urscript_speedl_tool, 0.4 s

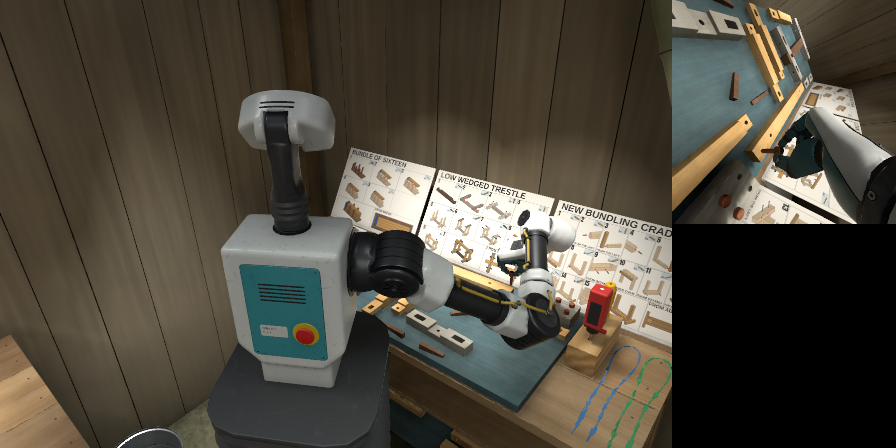R 449 816 1187, 21 91 36, -85 -2 53, 3, tips 15 34 124, 16 60 125, 7 45 63, -10 43 57, -22 42 52. Base. Camera 960, -3 47 88, 100 7 0

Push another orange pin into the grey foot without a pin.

speedl(in_tool([0.001, 0.002, 0.000, 0.00, 0.00, -0.01]), a=5)
rq_move(255)
set_thumb([0.000, 0.000, 0.000])
set_index([0.000, 0.003, 0.000])
set_middle([0.000, 0.000, 0.000])
set_ring([0.000, 0.001, -0.003])
set_little([-0.001, 0.001, -0.003])
set_base([0.000, 0.000, 0.000])
